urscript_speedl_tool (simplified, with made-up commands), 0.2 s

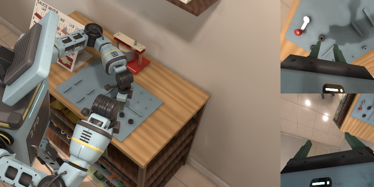R -70 1052 635, 0 100 0, 15 0 99, 110. L -25 1365 1047, -2 100 1, 23 0 97, 42. Base. Camera 1450, 4 77 63, 100 -5 0

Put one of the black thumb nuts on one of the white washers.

right: speedl(in_tool([0.000, 0.000, 0.000, 0.00, 0.00, 0.00]), a=5)
right: rq_move(0)
left: speedl(in_tool([0.002, -0.078, 0.069, 0.03, -0.07, -0.43]), a=5)
left: rq_move(157)
set_base([0.000, 0.000, 0.00])
